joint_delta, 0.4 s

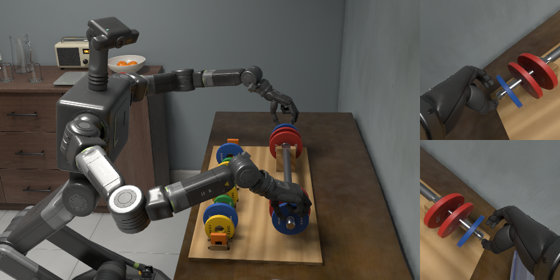R joints 76 51 -56 80 71 -55 12, 670 -305 138, 17 15 -97, 95 22 20, 36, tips 15 21 124, 23 73 125, 6 72 125, -10 40 66, -21 39 60. L joints 80 57 -63 81 74 -51 14, 661 341 138, 17 -15 -97, -97 15 -19, 37, tips 14 -21 124, 23 -73 125, 6 -72 125, -10 -40 66, -21 -39 59. Torso joints 191. Base. Camera 615 -1563 951, -12 90 -42, 99 11 -3

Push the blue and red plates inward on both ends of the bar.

R479498497534382475744501t500499500i500500500m500500500r500500500l500500500 L492503477537384483753500t500500500i500500500m500499500l500500500
